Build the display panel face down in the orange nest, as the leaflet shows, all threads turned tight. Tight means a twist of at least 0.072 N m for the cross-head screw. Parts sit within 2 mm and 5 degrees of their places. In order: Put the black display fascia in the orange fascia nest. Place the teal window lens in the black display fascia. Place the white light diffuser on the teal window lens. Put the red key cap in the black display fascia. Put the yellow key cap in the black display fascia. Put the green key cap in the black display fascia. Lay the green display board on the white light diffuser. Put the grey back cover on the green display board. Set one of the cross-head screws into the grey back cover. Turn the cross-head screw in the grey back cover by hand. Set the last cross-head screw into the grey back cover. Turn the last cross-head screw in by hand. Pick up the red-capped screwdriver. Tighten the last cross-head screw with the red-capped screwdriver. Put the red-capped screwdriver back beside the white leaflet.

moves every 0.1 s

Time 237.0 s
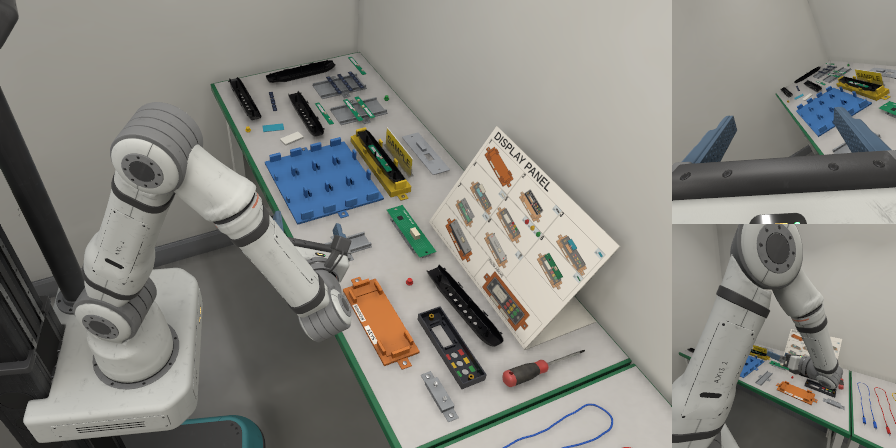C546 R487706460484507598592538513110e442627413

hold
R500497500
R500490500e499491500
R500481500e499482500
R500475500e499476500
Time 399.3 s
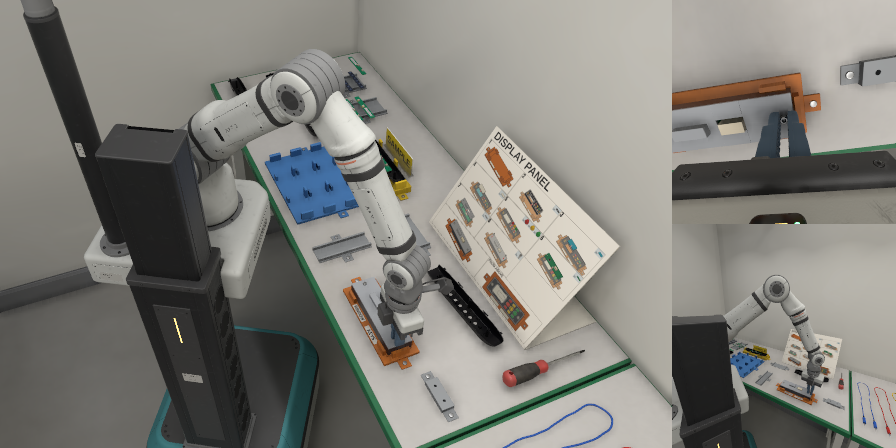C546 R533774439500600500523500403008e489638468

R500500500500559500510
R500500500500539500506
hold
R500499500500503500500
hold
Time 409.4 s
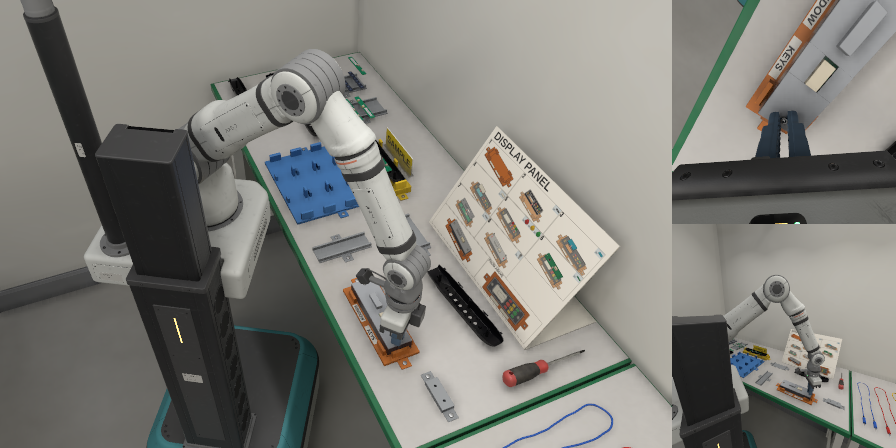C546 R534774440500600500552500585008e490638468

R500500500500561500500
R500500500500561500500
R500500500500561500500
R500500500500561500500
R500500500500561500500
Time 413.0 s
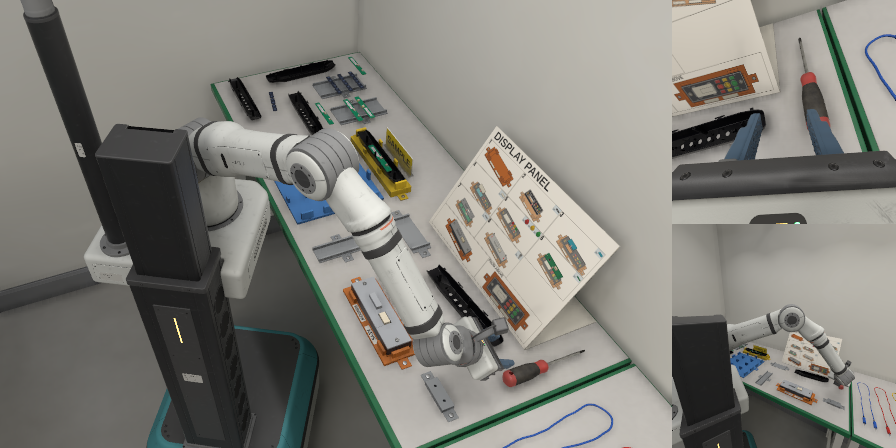C546 R587767427570561538537514408050e495664449

R527512479493497475500
R517508485494499483500
R507504492496500491500
hold
R500501500500500499500
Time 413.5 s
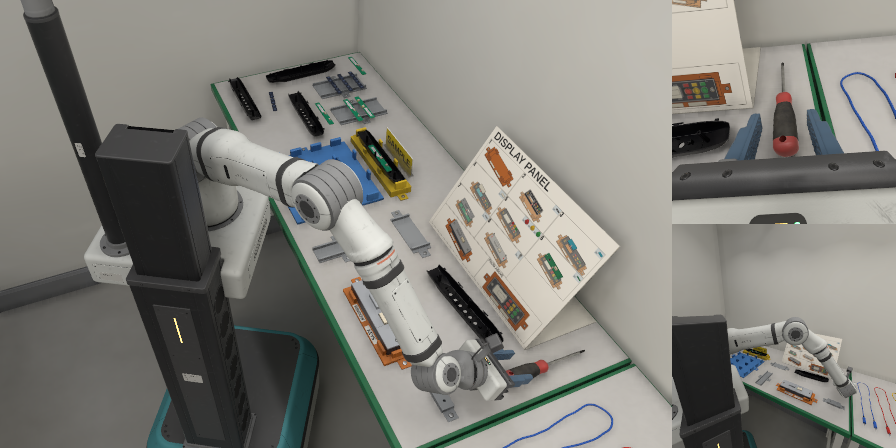C546 R593770421581547536541500409050e497676445

hold
hold
R503502502
R508505504
R515509508
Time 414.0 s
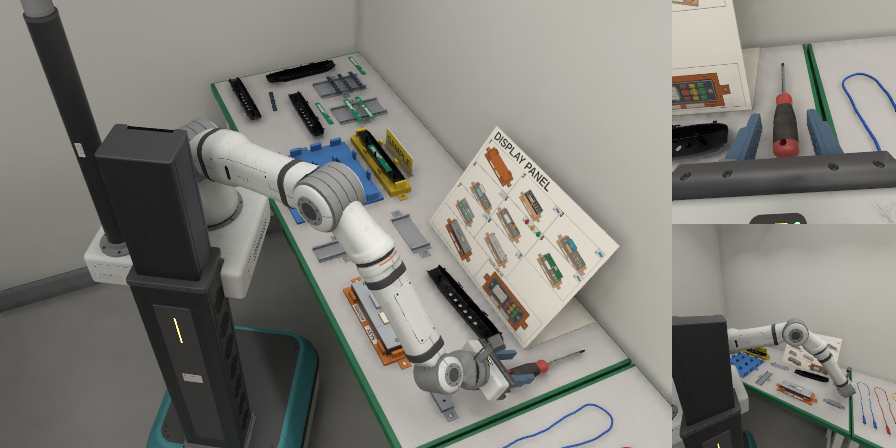C546 R596771422581547536541500409050e498678445

R519512510
R519514509
R517514507500501500500
R511513505
R505511503
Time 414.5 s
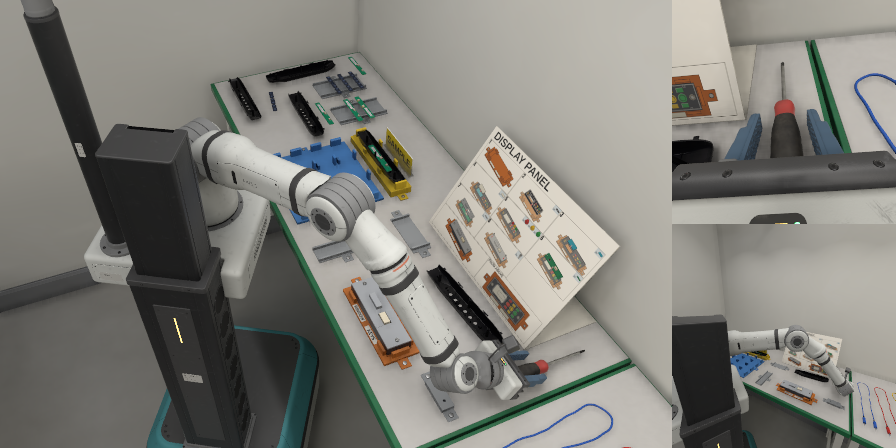C546 R604778426581547535540500408050e503686448

R501507501
R500505500
hold
hold
hold
R500499500500500500460
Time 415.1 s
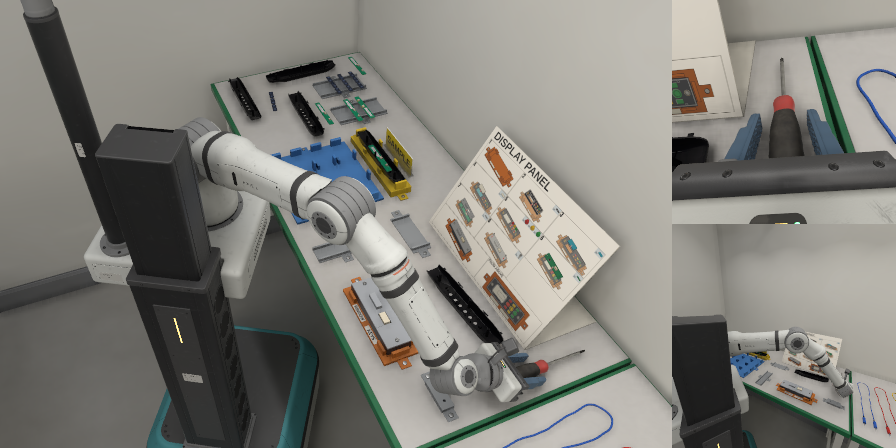C546 R604780426581547535540500408050e503688447

R500500500500500500460
R500500500500500500460
R500500500500500500460
R500499500500500500461
hold
hold
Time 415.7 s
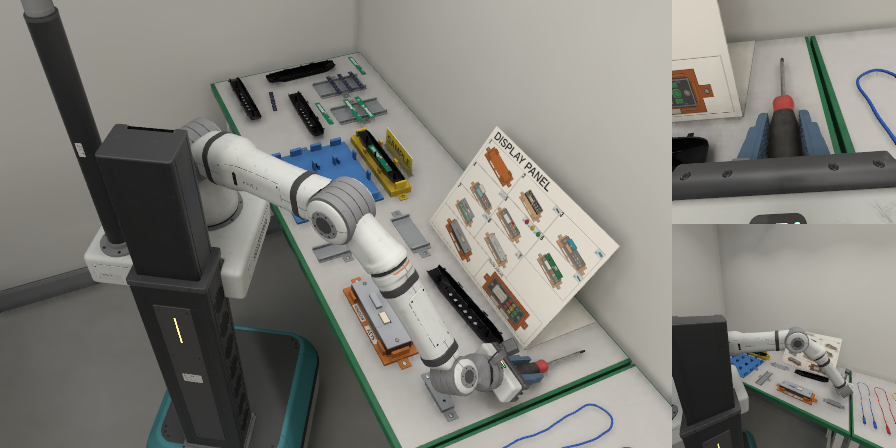C546 R604780426581547535540500408033e503688447

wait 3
R500496500
R500491500
R501479500499499500500
R503467501498499499500
R506452500497498498500
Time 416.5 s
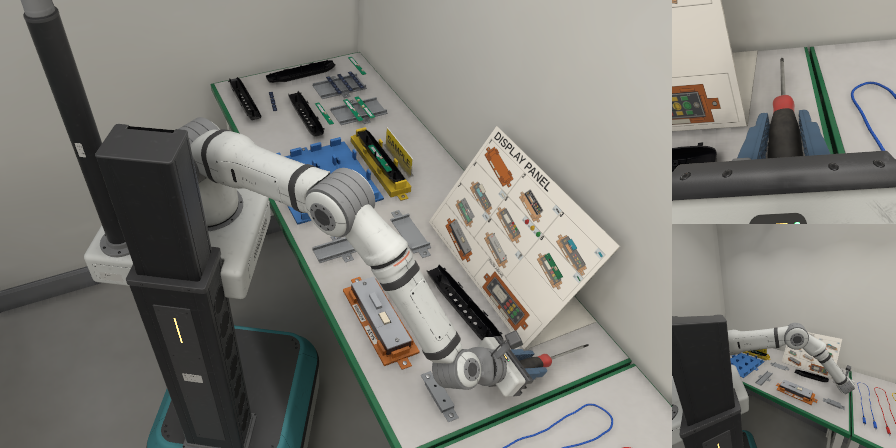C546 R604772426581547535540499409033e503682448

R508443500495497498500
R510437500494497498500
R510435502493497497500
R508435503493497496500
R506435503492497496500
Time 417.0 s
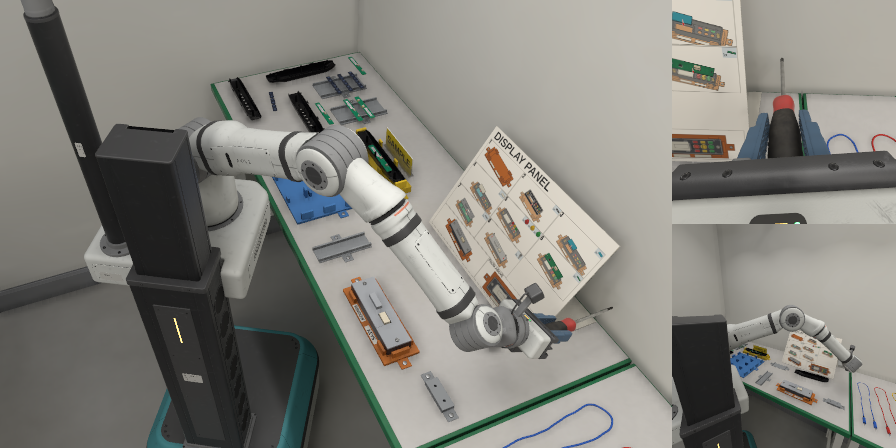C546 R609741427581547534545487411033e499663454

R504435504492497497500
R503435506492497497500
R500437509492497498500
R494442514492497500500
R483455523492495506500
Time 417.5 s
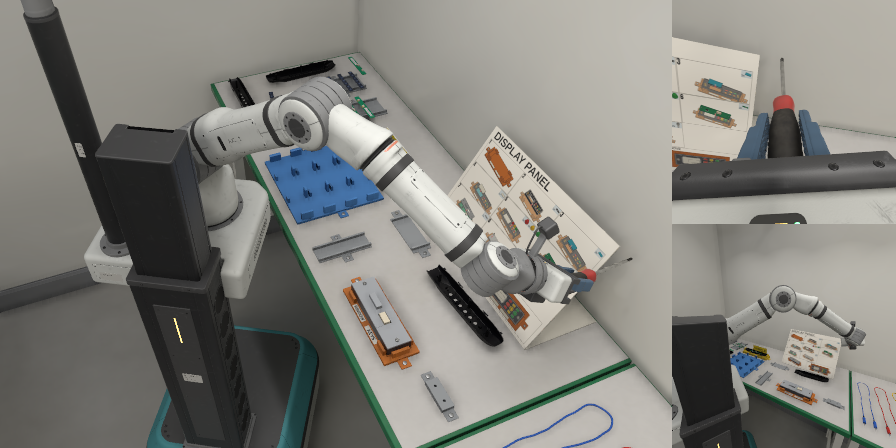C546 R609709430581549531548473417033e492645462

R471470532492493512500
R460484537490493518500
R452493539489493522500
R449504538489494523500
R451516536489494523500
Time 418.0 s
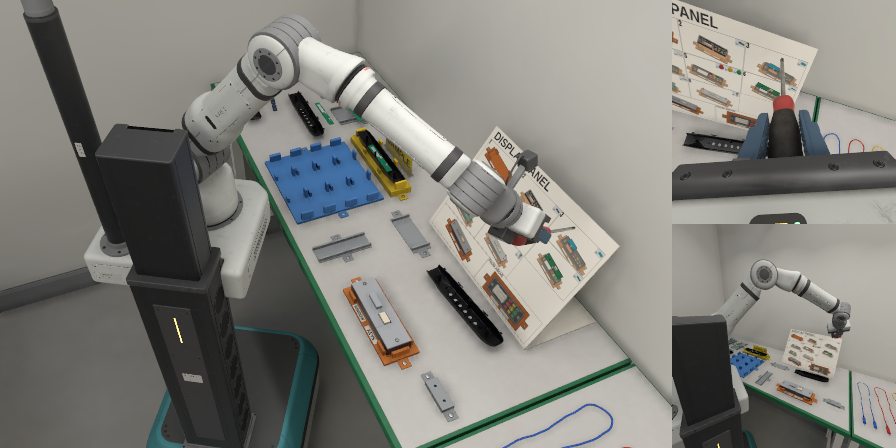C546 R589701448559575528565476428033e480626477

R454528535490494522500
R456535534490494521500
R455537532490494520500
R454534529489493519500
R454531526488493518500
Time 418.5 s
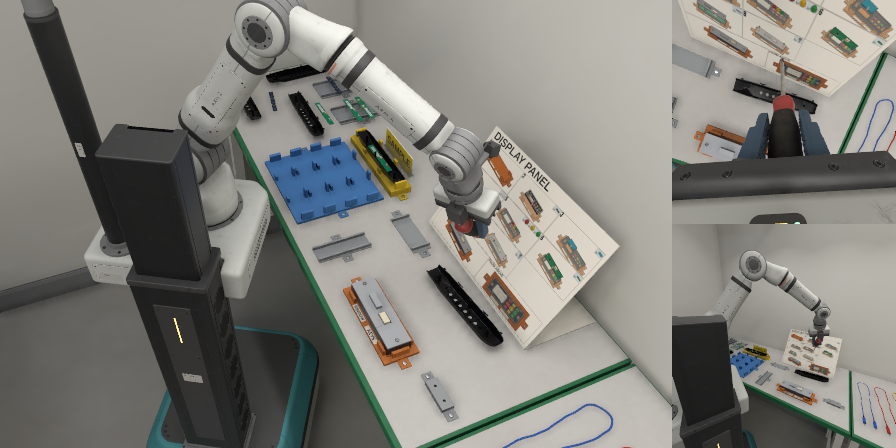C546 R566717464527595517578489439033e474619488

R453527523487492517500
R453523519487492515500
R454520516486491514500
R456517513486490512500
R457515511485490511500
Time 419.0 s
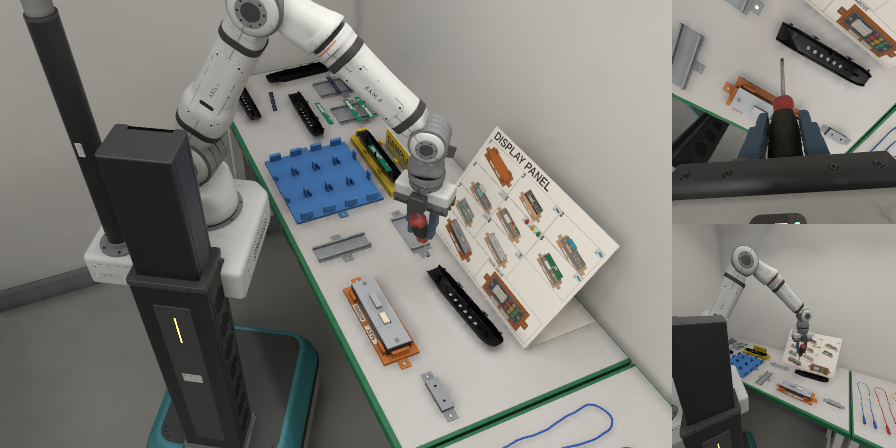C546 R542728473501600494588497453033e470615497

R458511509485489510500
R460509507485489509500
R463507505486488508500
R466506504486487506500
R473506503489488504500
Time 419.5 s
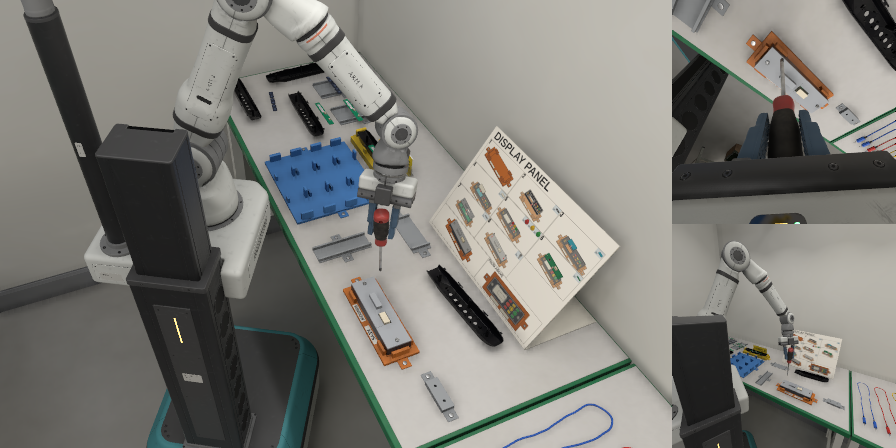C546 R523733477491594468596500473033e464611505

R480507503491491503500
R489508501495495502500
R495507501
R498504500500500501500
hold
